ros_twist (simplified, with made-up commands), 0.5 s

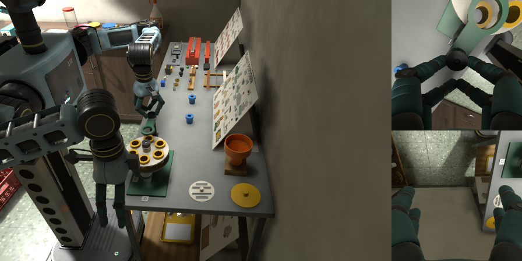R 404 -400 1147, 0 0 -100, 0 100 0, 112, tips 19 -66 131, 19 66 131, -19 66 131, -19 -66 131. L 371 30 1065, 1 1 -100, -85 -52 -1, 22, tips 18 19 130, 19 -19 131, -19 -6 126, -19 6 126. Base. Camera 588 -749 1631, -5 77 -64, 100 6 0

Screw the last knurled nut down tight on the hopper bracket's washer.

right_twist: {linear: {x: 0.000, y: 0.000, z: 0.000}, angular: {x: 0.00, y: 0.00, z: 0.00}}
right_gripper: {position: 0.112}
right_thumb: {thumb_x: 0.000, thumb_y: 0.000, thumb_z: 0.000}
right_index: {index_x: 0.000, index_y: 0.000, index_z: 0.000}
right_middle: {middle_x: 0.000, middle_y: 0.000, middle_z: 0.000}
right_ring: {ring_x: 0.000, ring_y: 0.000, ring_z: 0.000}
left_twist: {linear: {x: 0.036, y: -0.005, z: 0.001}, angular: {x: 0.00, y: 0.01, z: -1.92}}
left_gripper: {position: 0.007}
left_thumb: {thumb_x: 0.000, thumb_y: 0.000, thumb_z: 0.000}
left_index: {index_x: 0.000, index_y: 0.000, index_z: 0.000}
left_middle: {middle_x: 0.000, middle_y: 0.000, middle_z: 0.000}
left_ring: {ring_x: 0.000, ring_y: 0.000, ring_z: 0.000}
cmd_vel: {linear: {x: 0.000, y: 0.000}, angular: {z: 0.000}}
